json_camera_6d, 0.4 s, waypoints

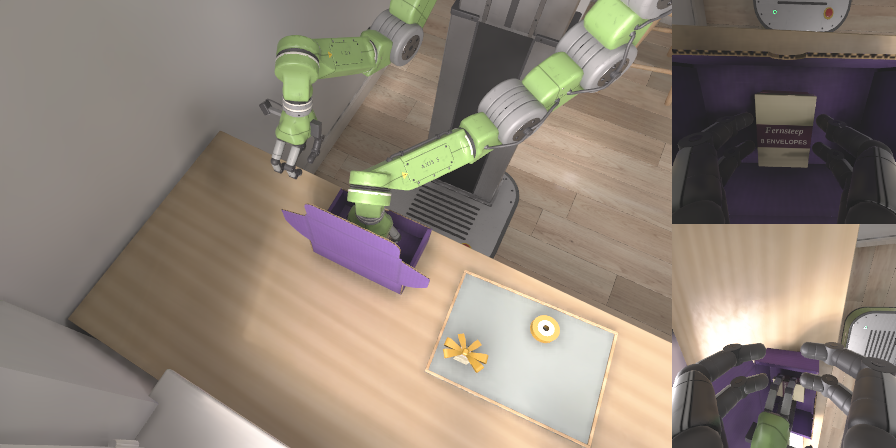R -85 -128 1052, -6 67 74, 48 -63 61, 33, tips 19 -25 130, 18 25 131, -18 25 131, -18 -25 131. L 79 41 1107, 6 43 90, 87 42 -26, 70, tips 18 43 146, 18 -43 147, -18 -43 147, -18 43 146. Base. Camera 1055, -6 -43 -90
{"right": {"position": [-0.085, -0.128, 1.052], "rotation": [-0.875, -0.390, 0.287, 0.481, -0.628, 0.613], "gripper": 0.033, "thumb": [0.019, -0.025, 0.130], "index": [0.018, 0.025, 0.131], "middle": [-0.018, 0.025, 0.131], "ring": [-0.018, -0.025, 0.131]}, "left": {"position": [0.079, 0.041, 1.107], "rotation": [0.485, -0.802, 0.348, 0.872, 0.417, -0.256], "gripper": 0.070, "thumb": [0.018, 0.043, 0.146], "index": [0.018, -0.043, 0.147], "middle": [-0.018, -0.043, 0.147], "ring": [-0.018, 0.043, 0.146]}, "base": [0.000, 0.000, 0.000]}

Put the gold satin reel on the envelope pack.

{"right": {"position": [-0.085, -0.128, 1.052], "rotation": [-0.875, -0.390, 0.286, 0.480, -0.628, 0.613], "gripper": 0.034, "thumb": [0.019, -0.025, 0.131], "index": [0.018, 0.025, 0.131], "middle": [-0.018, 0.025, 0.131], "ring": [-0.018, -0.025, 0.131]}, "left": {"position": [0.078, 0.036, 1.095], "rotation": [0.485, -0.802, 0.348, 0.872, 0.417, -0.256], "gripper": 0.074, "thumb": [0.018, 0.045, 0.146], "index": [0.018, -0.046, 0.146], "middle": [-0.018, -0.046, 0.147], "ring": [-0.018, 0.045, 0.146]}, "base": [0.000, 0.000, 0.000]}
